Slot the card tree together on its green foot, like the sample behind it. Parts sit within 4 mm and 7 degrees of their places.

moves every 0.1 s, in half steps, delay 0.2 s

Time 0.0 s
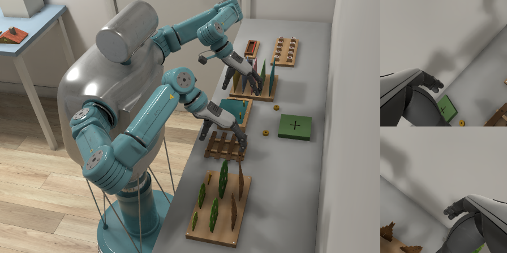C540 R505699465500600500593500463096t515488623i521606624m504606625e434679426 L525715545500600500407500537096t515512623i521394624m504394625e522682624

hold
R500494500e507506501 L500494500e501504497
R498478501e515508504 L498478501e504512489
R496460502499500498500e519502509 L496460502499500498500e503510486
R496450502e518492512 L496450502e498498486
R498448501e520486515 L500448500e495492485
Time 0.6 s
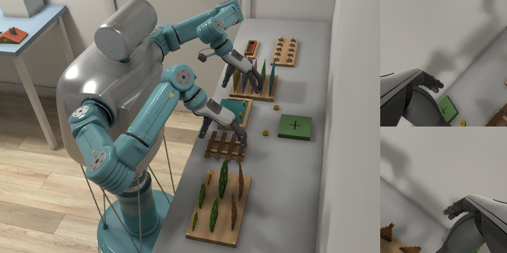C540 R504694465501600500593499463096t515488623i521606624m504606625e437680427 L525710546501600500407501537096t515512623i521394624m504394625e522683623

R502454499e518486516 L502454499e495494483
R504466500e515490515 L504466498501500502500e495498485
R504482500501500502500e517504514 L502482499e497512484
Re515514509 L502496499e501520487
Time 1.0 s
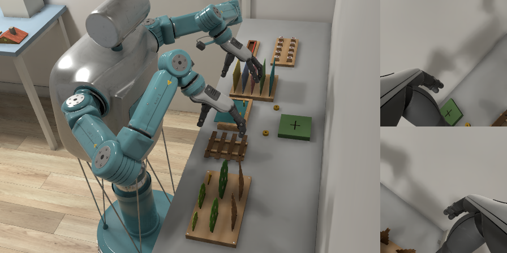C540 R504685465501600500593499463096t515488623i521606624m504606625e440678429 L525701546501600499407501537096t515512623i521394624m504394625e522682620

hold
hold
hold
hold
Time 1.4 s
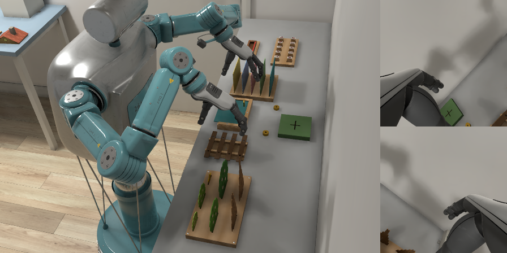C540 R505684465500600500593500463096t515488623i521606624m504606625e442679431 L526700545500600500407500537096t515512623i521394624m504394625e521684618

R500500500 B499499499
B494494490
B483484474
B472474457
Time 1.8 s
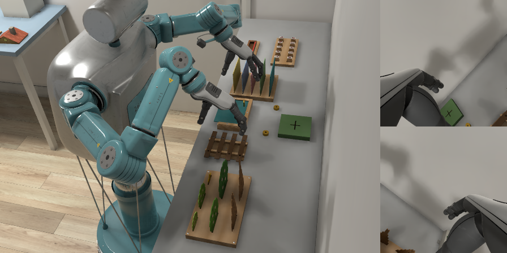C540 R504684465500600500593500462096t515488623i521606624m504606625e442679431 L525700545500600500407500537096t515512623i521394624m504394625e521684617

B463468445
B460466441
B463467444
B470473454
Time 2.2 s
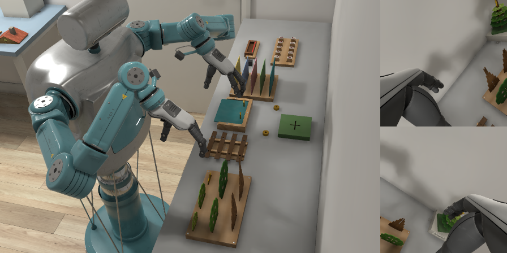C540 R468684444500600500585500448096t515488623i521606624m504606625e401679421 L502700519500600500414500552096t515512623i521394624m504394625e510684592

B480482469
B492493487
hold
hold
